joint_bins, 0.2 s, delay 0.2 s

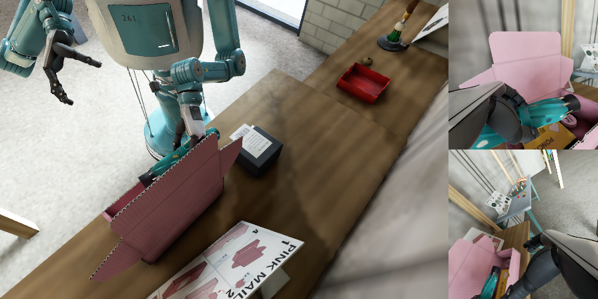R joints 57 32 -43 144 23 -106 150, 485 -96 1076, 59 72 -36, 59 -69 -42, 96, tips 15 -12 123, 21 106 124, 4 106 125. L joints 36 12 -26 108 -7 -75 75, 625 139 931, 49 -38 -78, -78 -60 -20, 39, tips 15 -16 125, 21 -71 125, 4 -70 125. Torso joints 266. Base. Camera 977 239 1516, -53 2 -85, 4 100 -1

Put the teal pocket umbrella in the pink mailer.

128 128 128 128 127 128 128 255 128 128 128 128 128 128 128 128 128 146 117 114 96 118 132 149 66 128 128 128 128 128 128 128 128 128 129 128 128 128
